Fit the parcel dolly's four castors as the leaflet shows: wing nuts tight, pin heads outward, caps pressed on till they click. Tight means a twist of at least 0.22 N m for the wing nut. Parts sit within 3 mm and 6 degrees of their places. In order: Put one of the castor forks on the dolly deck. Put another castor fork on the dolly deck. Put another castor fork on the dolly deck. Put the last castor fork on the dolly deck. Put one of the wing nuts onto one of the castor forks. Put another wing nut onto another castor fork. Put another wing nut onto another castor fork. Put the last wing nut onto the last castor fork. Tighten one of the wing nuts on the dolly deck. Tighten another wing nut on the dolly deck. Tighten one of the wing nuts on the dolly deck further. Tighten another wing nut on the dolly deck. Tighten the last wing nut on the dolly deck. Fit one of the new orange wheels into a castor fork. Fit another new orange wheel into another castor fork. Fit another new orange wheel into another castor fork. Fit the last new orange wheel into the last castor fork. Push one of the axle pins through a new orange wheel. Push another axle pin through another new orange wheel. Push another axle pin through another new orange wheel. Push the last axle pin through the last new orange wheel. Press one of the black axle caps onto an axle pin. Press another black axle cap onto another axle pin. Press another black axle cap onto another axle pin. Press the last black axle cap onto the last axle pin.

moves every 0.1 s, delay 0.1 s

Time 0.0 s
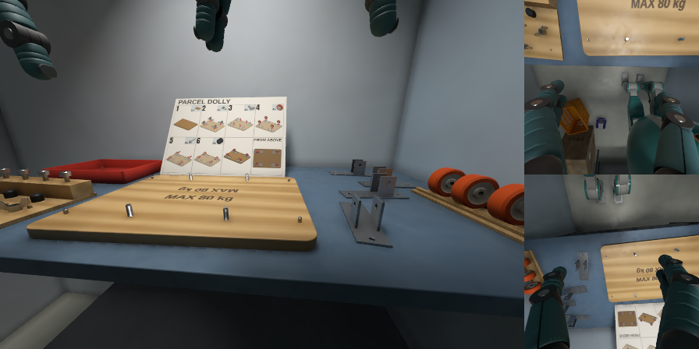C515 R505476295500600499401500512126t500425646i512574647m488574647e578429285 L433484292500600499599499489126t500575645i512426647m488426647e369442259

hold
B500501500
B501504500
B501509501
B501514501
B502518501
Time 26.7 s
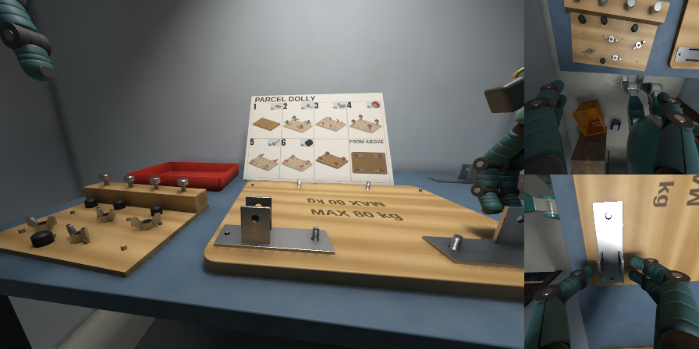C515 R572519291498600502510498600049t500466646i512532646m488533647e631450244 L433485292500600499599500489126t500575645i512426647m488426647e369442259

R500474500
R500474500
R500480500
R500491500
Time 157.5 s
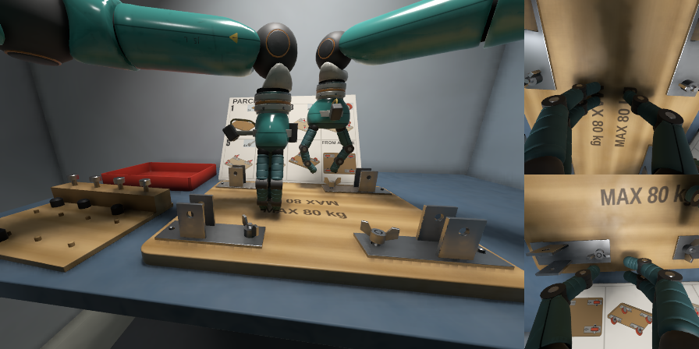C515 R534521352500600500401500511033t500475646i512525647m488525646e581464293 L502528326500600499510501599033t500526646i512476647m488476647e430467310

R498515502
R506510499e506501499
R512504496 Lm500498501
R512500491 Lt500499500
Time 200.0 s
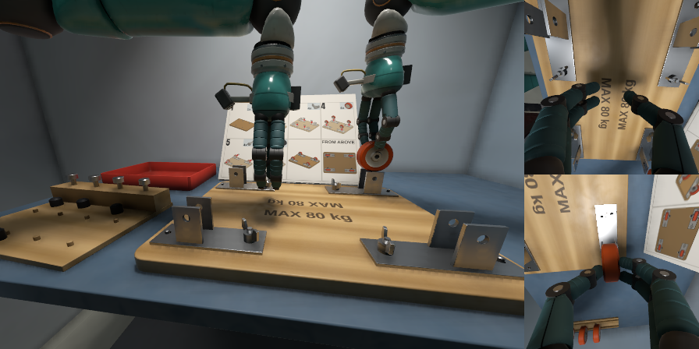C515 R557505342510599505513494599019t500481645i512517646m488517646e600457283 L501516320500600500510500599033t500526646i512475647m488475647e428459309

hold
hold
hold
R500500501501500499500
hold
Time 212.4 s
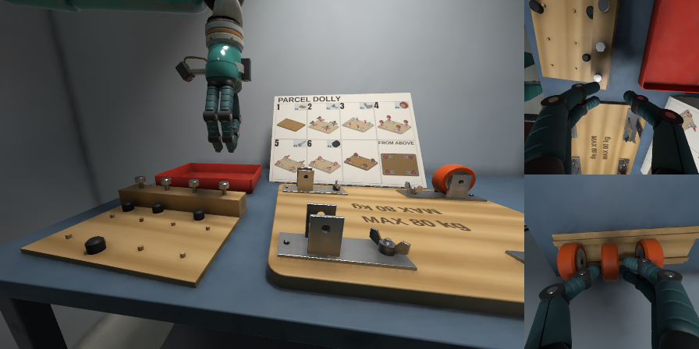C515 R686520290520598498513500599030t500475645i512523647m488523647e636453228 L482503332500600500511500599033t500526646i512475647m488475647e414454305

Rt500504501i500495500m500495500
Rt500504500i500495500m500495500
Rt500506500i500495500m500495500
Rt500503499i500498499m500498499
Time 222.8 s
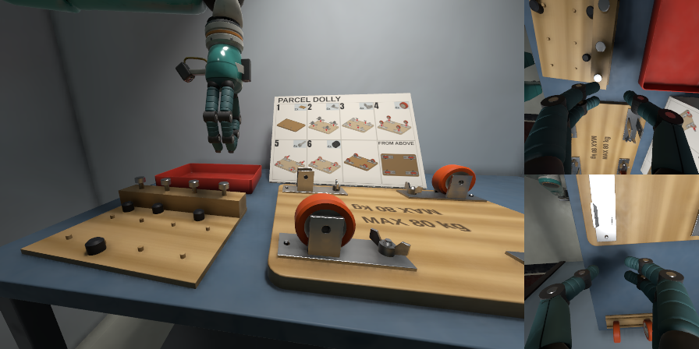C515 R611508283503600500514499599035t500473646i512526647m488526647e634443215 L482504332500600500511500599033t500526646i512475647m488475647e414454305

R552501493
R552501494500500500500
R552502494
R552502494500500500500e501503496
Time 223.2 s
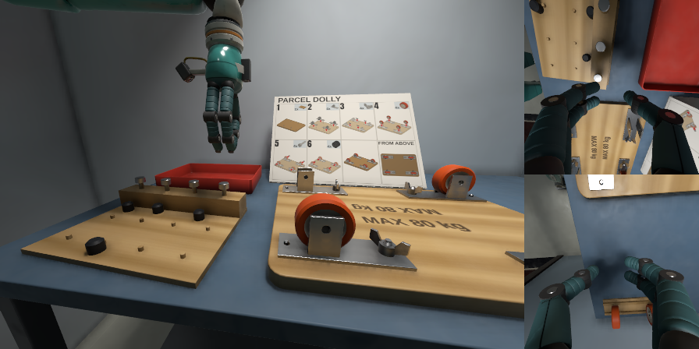C515 R634509281502600500514499599035t500473646i512526647m488526647e633440207 L482504332500600500511500599033t500526646i512475647m488475647e414454305

R552502493500500501500
R551501494
R551502493
R552502494500500500500
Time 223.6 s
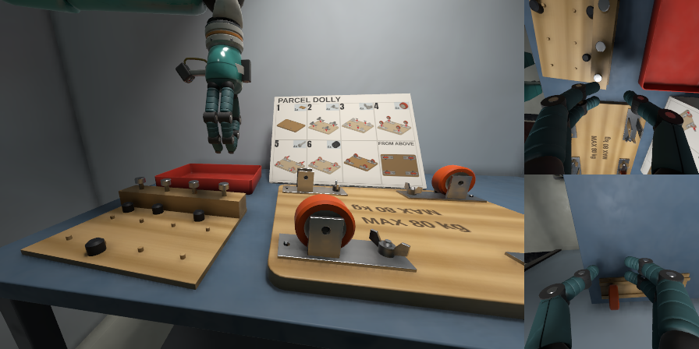C515 R657510278501600500514500599035t500473646i512526647m488526647e634441207 L482504332500600500511500599033t500526646i512475647m488475647e414454305

R552502494
R551502493500500500500
R543501494
R532501496
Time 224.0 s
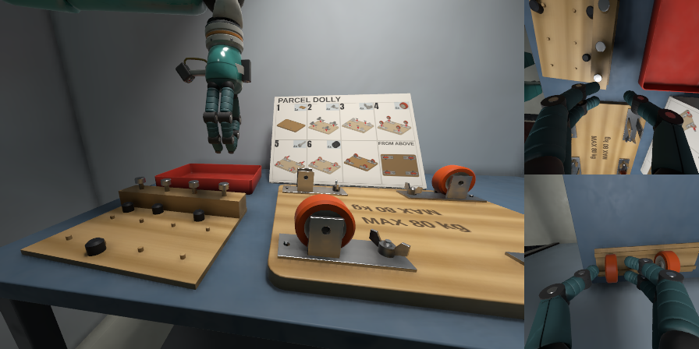C515 R679511275499600500514500599035t500473646i512526647m488526647e635445214 L482504332500600500511500599033t500526646i512475647m488475647e414454305

R518500498
hold
hold
hold
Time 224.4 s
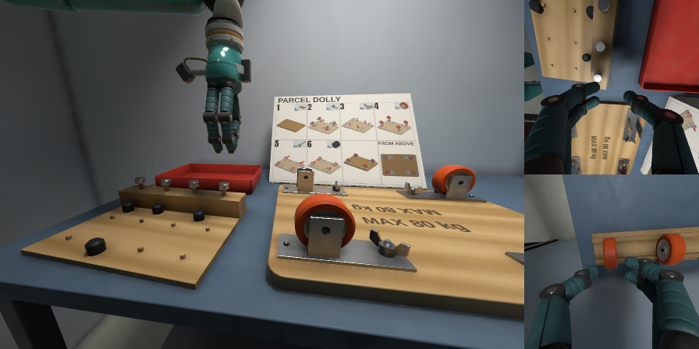C515 R686511274500600500514500599035t500473646i512526647m488526647e636448219 L482504332500600500511500599033t500526646i512475647m488475647e414454305

hold
R499512500
R498523500500499500500
R498524500
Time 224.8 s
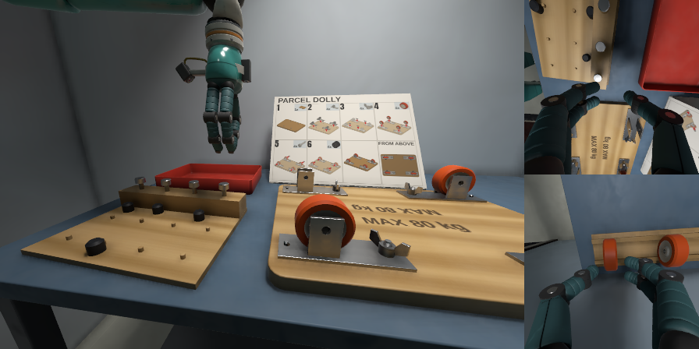C515 R686514274500600500514500599035t500473646i512526647m488526647e636448219 L482504332500600500511500599033t500526646i512475647m488475647e414454305

R499517500
R500508500
R500503500
hold
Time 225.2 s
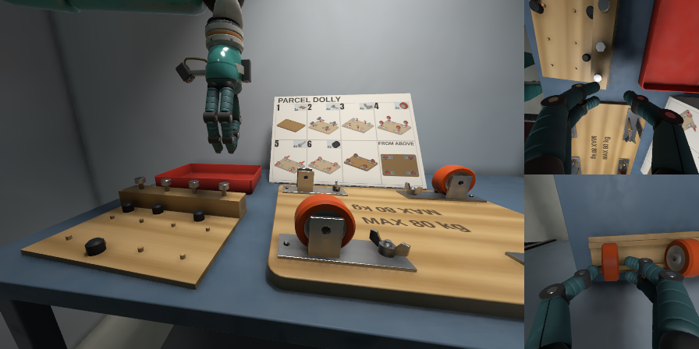C515 R685520274500600500513500599035t500473646i512526647m488526647e636449220 L482504332500600500511500599033t500526646i512475647m488475647e414454305

hold
R499500500t500505500i500495500m500496500
Rm500495500
Rt500505500i500495500m500495500
Rt500505500i500495500m500495500
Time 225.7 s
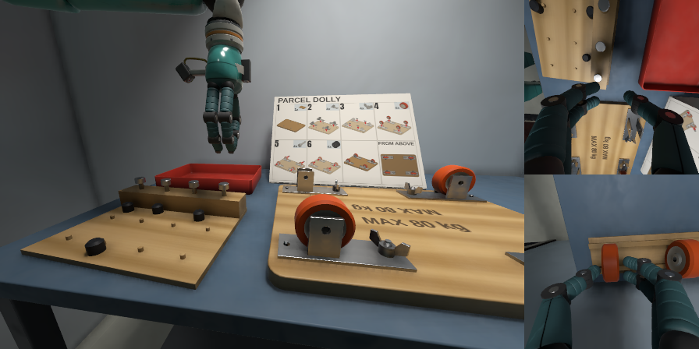C515 R685521274500600500513500599029t500476646i512523647m488523647e636449219 L482504332500600500511500599033t500526646i512475647m488475647e414454305

Rt500505500i500495500m500495500
Rt500505500i500495500m500495500
Rt500500499i500499500m500498500
Rt500505498i500497499m500497499
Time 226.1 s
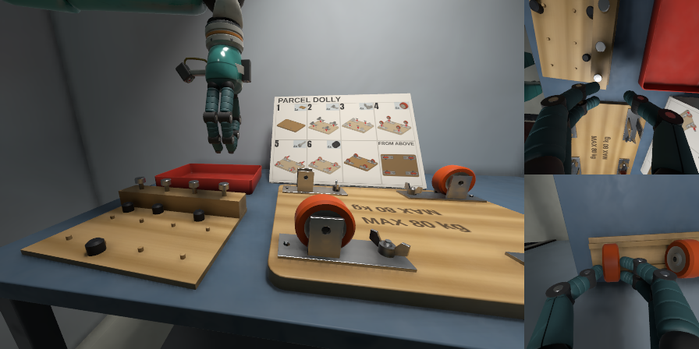C515 R685520274500600500513500599021t500480646i512519647m488519647e636449219 L482504332500600500511500599033t500526646i512475647m488475647e414454305

R500500500t500509497i500494498m500494498
Rt500513496i500491497m500492497
hold
Ri500490497m500491497
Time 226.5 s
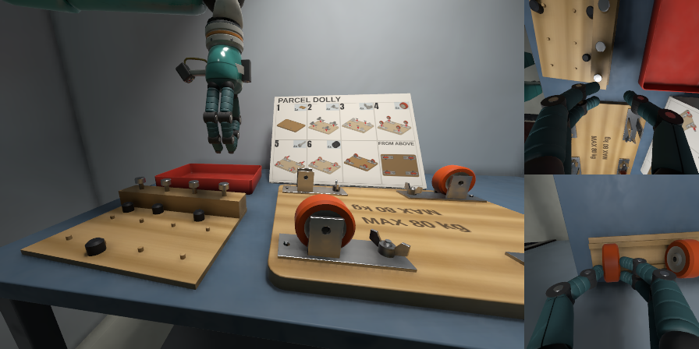C515 R685520274500600500513500599019t500482645i512518647m488518647e636449219 L482504332500600500511500599033t500526646i512475647m488475647e414454305

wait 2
R498498500
R492490501
R483482502
R468482504499500499500
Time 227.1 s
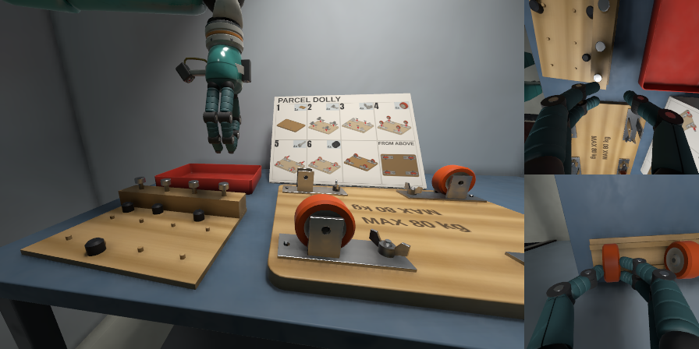C515 R683519274500600500513500599019t500482645i512518647m488518647e636448218 L482504332500600500511500599033t500526646i512475647m488475647e414454305

R456485505
R451488506500500499500
R450489506500500499500
R450489506500500499500e497496487
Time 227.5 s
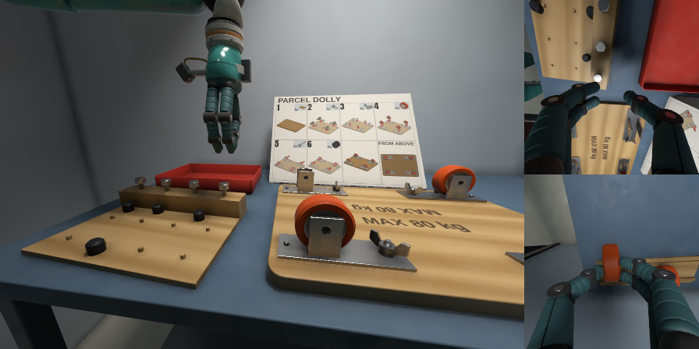C515 R666512276502600500513500599019t500482645i512518647m488518647e634442210 L482504332500600500511500599033t500526646i512475647m488475647e414454305

R450489506500500499500
R450489506500500499500
R451489505499500499500
R450490506
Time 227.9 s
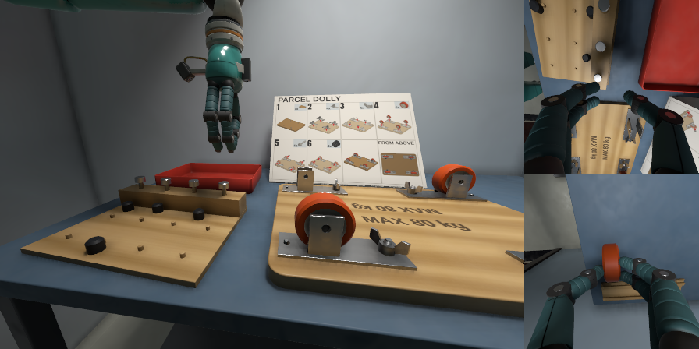C515 R644507279505600500513500599019t500482645i512518647m488518647e633440205 L482503332500600500511500599033t500526646i512475647m488475647e414454305

R450491506500500500500
R450491506500500499500
R450491506500500499500
R450492506499500499500
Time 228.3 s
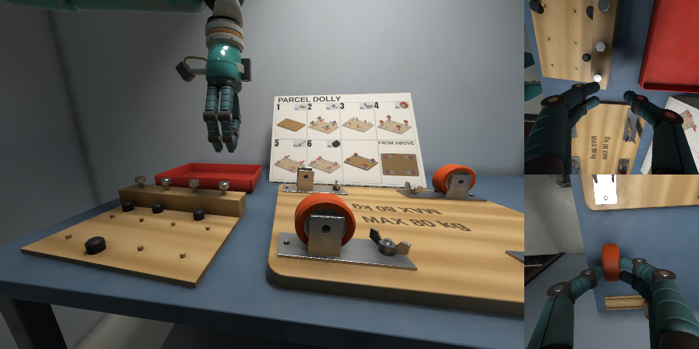C515 R623503281507600499513500599019t500482645i512518647m488518647e633440209 L482503332500600500511500599033t500526646i512475647m488475647e414454305

R450493506499500499500
R450495506
R454498505500501499500
R466503504e498505529
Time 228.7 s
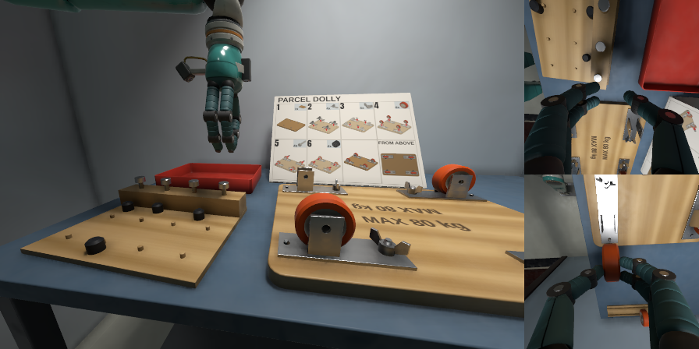C515 R601500284509600499513500599019t500482645i512518647m488518647e635444221 L482503332500600500511500599033t500526646i512475647m488475647e414454305

R480507503
R492505501
R498503500
hold
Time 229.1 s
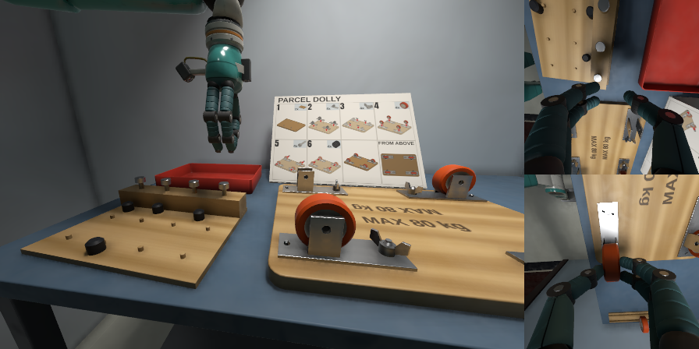C515 R590502285510599499514500599019t500482645i512518647m488518647e634446230 L482504332500600500511500599033t500526646i512475647m488475647e414454305

hold
hold
R499505498501500500500
R498509497502500500500
R498507498
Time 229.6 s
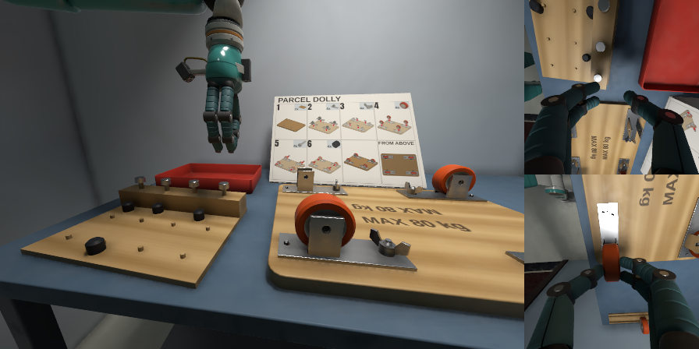C515 R590503285510599499514499599019t500482645i512518647m488518647e634446229 L482504332500600500511500599033t500526646i512475647m488475647e414454305

hold
hold
hold
hold
R500503500501501499500
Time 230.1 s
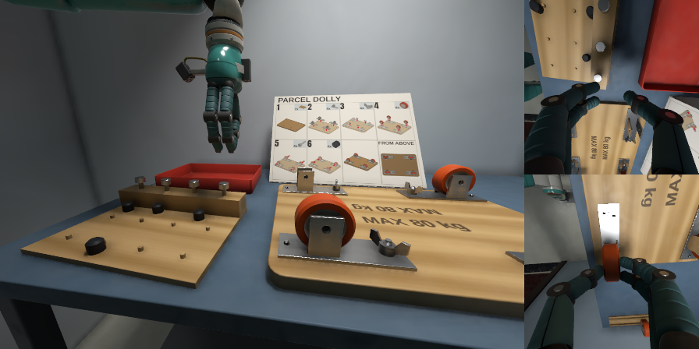C515 R590505284510599500514498599019t500482645i512518647m488518647e634446229 L482504332500600500511500599033t500526646i512475647m488475647e414454305

R500506500
R500508500
R500508500
R500505500501500500500
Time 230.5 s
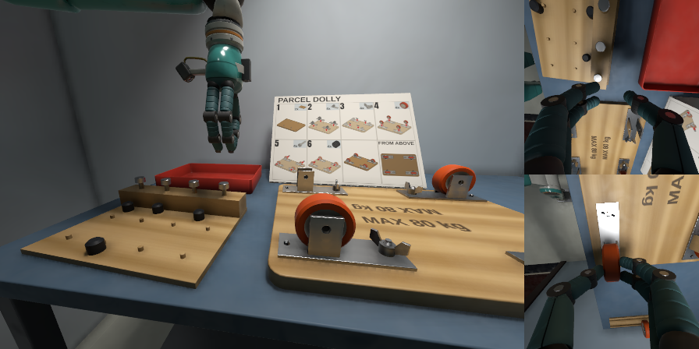C515 R590507284511599501514497599019t500482645i512518647m488518647e634447229 L482504332500600500511500599033t500526646i512475647m488475647e414454305

hold
hold
R500511500
R499522500499500500500
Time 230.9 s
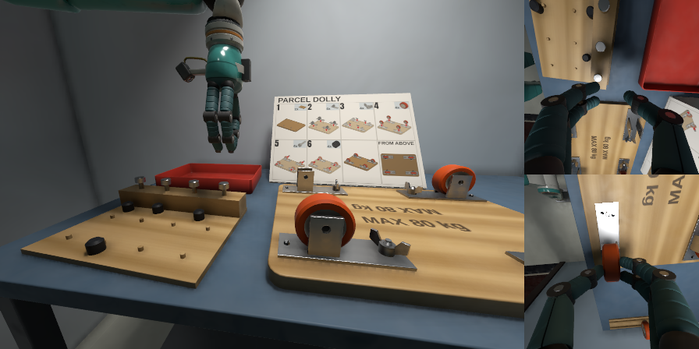C515 R590509284511599502514496599019t500482645i512518647m488518647e634447229 L482504332500600500511500599033t500526646i512475647m488475647e414454305

R499522501
R500516501
R500508500
hold
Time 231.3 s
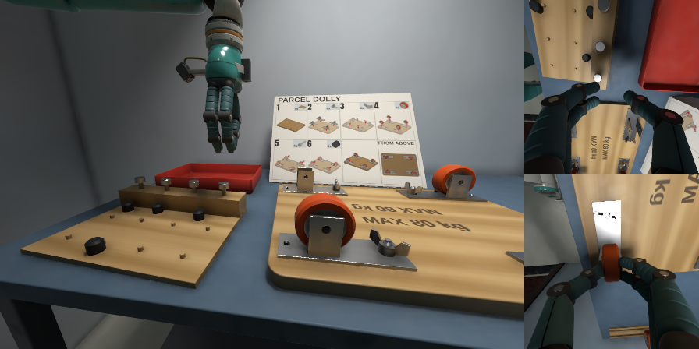C515 R589517285511599501514497599019t500482645i512518647m488518647e635449231 L482504332500600500511500599033t500526646i512475647m488475647e414454305

hold
hold
hold
R501500499
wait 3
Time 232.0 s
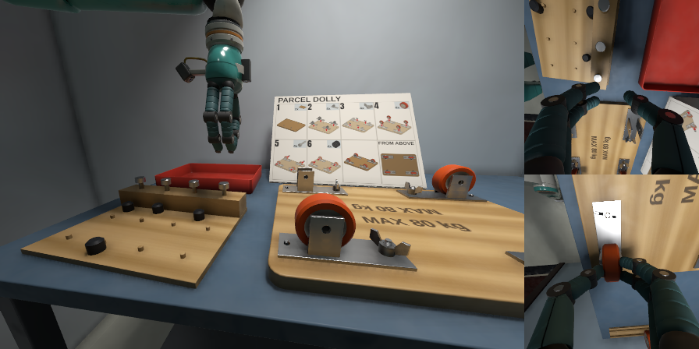C515 R589517284511599501514497599019t500482645i512518647m488518647e635449230 L482504332500600500511500599033t500526646i512475647m488475647e414454305

R500501500t500505498i500495498m500495498
Rt500499500i500499500m500499500
Rt500498500i500502500m500501500
Rt500498500i500503500m500503500
Rt500497500i500504500m500504500
hold
Rm500501500
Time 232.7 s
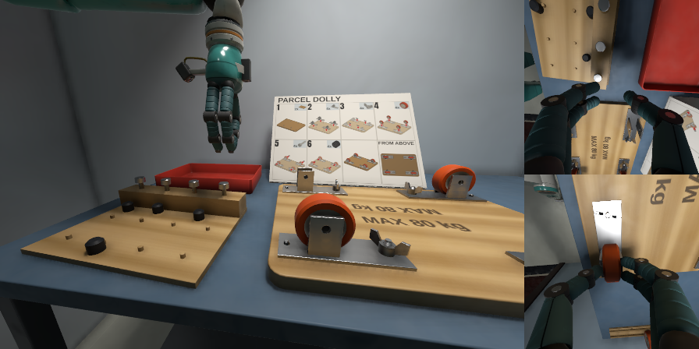C515 R589517284511599501514497599026t500478646i512521647m488521647e635449230 L482504332500600500511500599033t500526646i512475647m488475647e414454305

hold
hold
hold
Ri500499500
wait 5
R504487501t500496500i500504500m500504500
R511476502500500499500
R527479505500500498500
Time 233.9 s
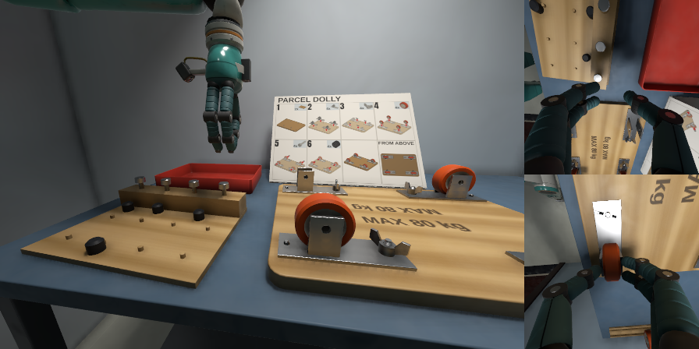C515 R590515285511599501514497599029t500476646i512522647m488523647e635449230 L482504332500600500511500599033t500526646i512475647m488475647e414454305

R542489508499500496500
R550495510498500496500
R550498511499500496500
R550500511499500495500
